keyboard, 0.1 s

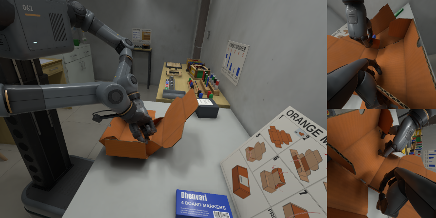R -25 382 446, 48 77 -42, 32 29 90, 0, tips 17 34 107, 24 53 109, 6 44 69, -13 40 62. L -83 443 620, 9 100 5, -57 1 82, 33, tips 17 -12 110, 27 -80 112, 6 -44 75, -13 -40 66. Base. Camera 1249, 4 47 88, 100 -8 0

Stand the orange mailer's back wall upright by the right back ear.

R> middle 0 0 -1 L> z2 ring 0 0 1
